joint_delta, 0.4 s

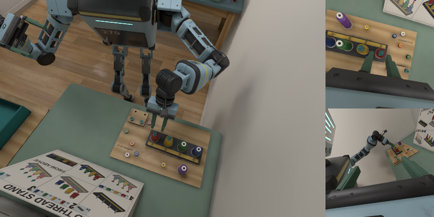R joints 55 33 27 131 -65 87 5, 381 -245 315, 26 96 -11, 89 -28 -36, 110. L joints 100 47 -56 105 -117 88 35, 606 252 137, 46 -11 -88, -23 -97 0, 32. Torso joints 356. Base. Camera 860 259 778, -47 1 -88, -9 99 6

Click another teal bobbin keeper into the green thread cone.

L482431460601438538636500 B500500500
